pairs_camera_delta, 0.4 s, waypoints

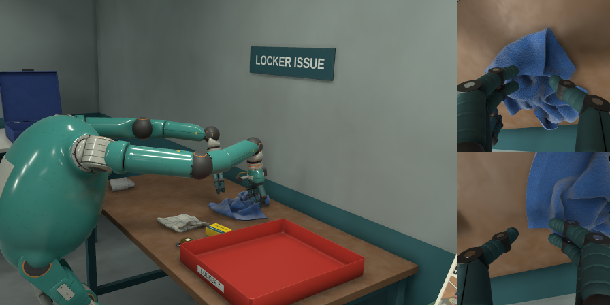R 117 195 1790, 10 93 34, -40 -28 88, 40, tips 0 -30 146, 12 28 147, -12 28 147. L -35 154 1900, 17 98 4, -1 -4 100, 40, tips 0 29 146, 12 -28 147, -12 -28 147. Base. Camera 1472, 3 -97 -23

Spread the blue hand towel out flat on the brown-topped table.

R: position x=+4 y=+2 z=-2 rotation rx=+0.2 ry=+1.7 rz=+0.3 grip=-1 thumb thumb_x=+0 thumb_y=+0 thumb_z=+0 index index_x=+0 index_y=+0 index_z=+0 middle middle_x=+0 middle_y=+0 middle_z=+0 | L: position x=+4 y=+2 z=-1 rotation rx=-0.5 ry=-1.0 rz=-0.7 grip=+1 thumb thumb_x=+0 thumb_y=+0 thumb_z=+0 index index_x=+0 index_y=+0 index_z=+0 middle middle_x=+0 middle_y=+0 middle_z=+0 | base forward=+0 left=+0 turn_left=+0.0
